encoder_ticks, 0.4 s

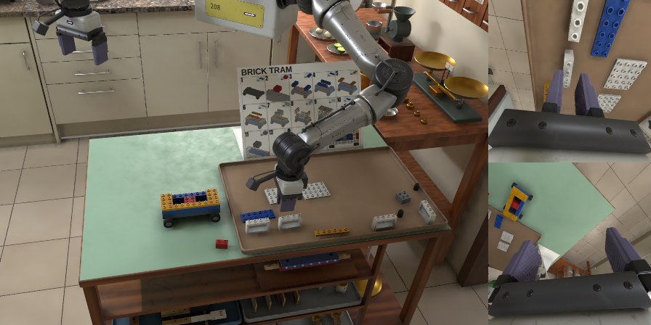R joints 99 28 -88 82 97 -97 54, 593 -140 437, 0 0 -100, 0 -100 0, 94. L joints 50 59 -73 93 68 -74 -17, 487 389 98, 0 0 -100, -78 -63 0, 20. Torso joints 470. Base. Camera 1385 711 958, -71 -36 -61, -47 88 4
3177,2368,1047,2981,3154,940,2667,94,2614,2715,1223,3105,2827,1208,1856,20,470,0,0,2048

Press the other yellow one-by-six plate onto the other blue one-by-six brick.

3177,2368,1047,2980,3154,939,2667,94,2569,2826,1241,3092,2879,1271,1738,20,470,0,0,2048
